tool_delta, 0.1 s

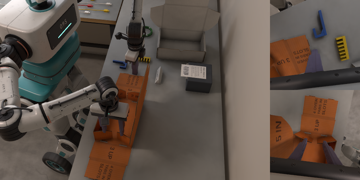R -83 958 561, 2 100 -1, -98 3 22, 58. L 2 1028 931, 0 100 0, 35 0 94, 0. Base. Camera 1040, 0 78 62, 100 0 0

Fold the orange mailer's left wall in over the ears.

R503501521496500500502 L495488501500499500501 B500500500
